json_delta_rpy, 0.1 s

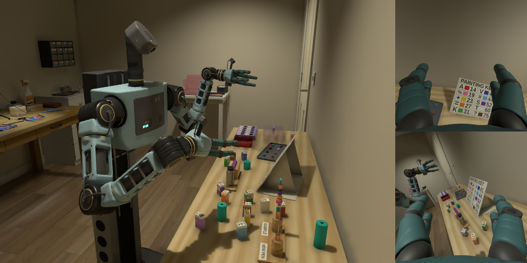R 460 -107 288, 18 98 -8, 92 -20 -33, 112, tips 19 -66 131, 19 66 131, -19 66 131, -19 -66 131. L 382 471 411, 100 0 -8, 2 -95 30, 112, tips 19 66 131, 19 -66 131, -19 -66 131, -19 66 131. Base. Camera 821 -930 575, -44 85 -28, 89 46 -1

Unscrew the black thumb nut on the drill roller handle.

{"right": {"position": {"x": -1.3, "y": -1.3, "z": 0.4}, "rotation": {"roll": 0.1, "pitch": -0.2, "yaw": 0.0}}, "left": {"position": {"x": -1.5, "y": -1.4, "z": 1.0}}, "base": {"forward": -1.0, "left": -0.5, "turn_left": 0.0}}
